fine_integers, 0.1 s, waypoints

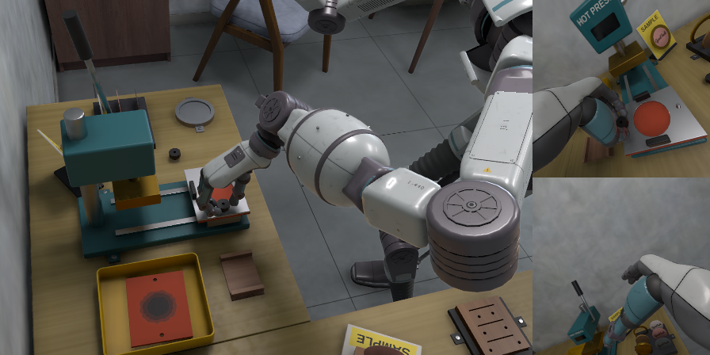R 716 -92 431, 22 89 -41, 96 -12 25, 119, tips 21 -14 152, 30 130 154, 6 130 155. L 619 308 89, 0 0 -100, -90 -44 0, 23, tips 21 -35 153, 34 -79 154, 9 -79 154. Camera 621 1085 1017, -7 -68 -73, -100 1 9
71637,-9176,43108,-15679,-16206,-12685,11900,2128,-1355,15192,2995,12956,15361,574,13024,15452,61910,30774,8949,-26668,16603,50,2333,2116,-3490,15324,3423,-7857,15440,911,-7868,15447

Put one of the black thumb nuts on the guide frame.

71652,-9176,43108,-15677,-16209,-12686,11900,2125,-1353,15192,2996,12954,15362,572,13023,15453,61924,30765,8909,-26576,16715,147,2884,2120,-3225,15318,3418,-8198,15435,913,-8218,15446
